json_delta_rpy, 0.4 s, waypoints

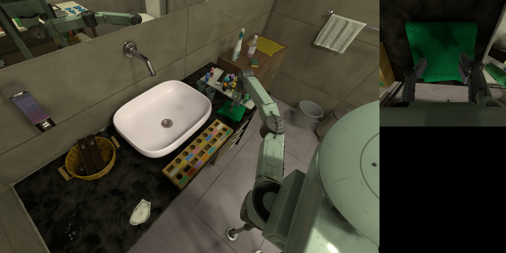R 581 -596 52, 0 0 -100, 0 -100 0, 72. Base. Camera 377 284 864, 32 -53 -78, -80 -59 7

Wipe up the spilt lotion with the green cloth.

{"arm": {"position": {"x": -0.9, "y": 0.0, "z": -20.8}}}
